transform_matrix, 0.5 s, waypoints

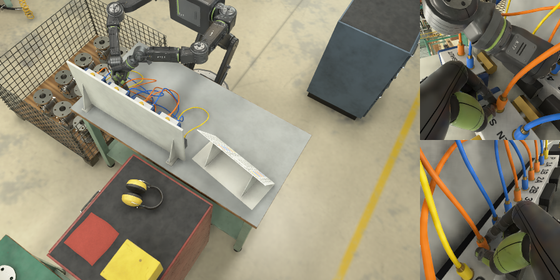R 667 -89 861, 66 -17 -73, -4 97 -26, 3, tips 21 32 124, 17 55 126, 6 45 63, -10 43 56, -22 41 51. L 665 -48 1027, 75 17 -64, 0 97 26, 0, tips 13 -43 121, 17 -52 123, 7 -44 63, -10 -43 56, -22 -42 51. Base. Camera 1372 947 2550, -41 -24 -88, -56 83 3
right matrix: -0.752 -0.037 0.658 0.667 -0.196 0.966 -0.170 -0.089 -0.629 -0.256 -0.734 0.861; gripper: 0.003; thumb: 0.021 0.032 0.124; index: 0.017 0.055 0.126; middle: 0.006 0.045 0.063; ring: -0.010 0.043 0.056; little: -0.022 0.041 0.051
left matrix: -0.666 -0.002 0.746 0.665 0.190 0.967 0.172 -0.048 -0.722 0.257 -0.643 1.027; gripper: 0.000; thumb: 0.013 -0.043 0.121; index: 0.017 -0.052 0.123; middle: 0.007 -0.044 0.063; ring: -0.010 -0.043 0.056; little: -0.022 -0.042 0.051
base: 0.000 0.000 0.000

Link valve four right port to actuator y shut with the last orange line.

right matrix: -0.743 -0.028 0.669 0.678 -0.193 0.966 -0.174 -0.093 -0.641 -0.258 -0.723 0.862; gripper: 0.000; thumb: 0.019 0.064 0.110; index: 0.022 0.025 0.109; little: -0.022 0.041 0.050
left matrix: -0.671 -0.004 0.742 0.669 0.190 0.966 0.177 -0.044 -0.717 0.259 -0.647 1.022; gripper: 0.021; thumb: 0.016 -0.018 0.124; index: 0.015 -0.069 0.125; middle: 0.006 -0.044 0.075; ring: -0.010 -0.040 0.066; little: -0.021 -0.039 0.059
